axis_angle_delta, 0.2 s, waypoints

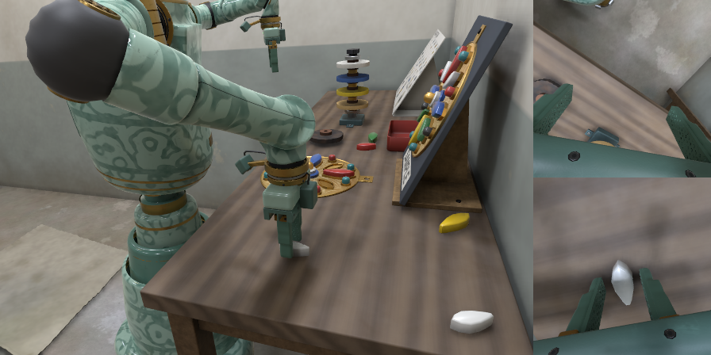R 319 -392 23, -1 0 -100, 40 92 -1, 41. L 352 359 221, 1 0 -100, 0 100 0, 110. Base. Camera 281 -929 388, 1 91 -41, 100 -5 -8

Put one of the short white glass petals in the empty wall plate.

right position: 0.0 0.0 -0.3; rotation: 0.93 -0.33 0.16 0.5; gripper: 1.7
left position: 0.0 0.0 0.0
base: 0.0 0.0 0.0
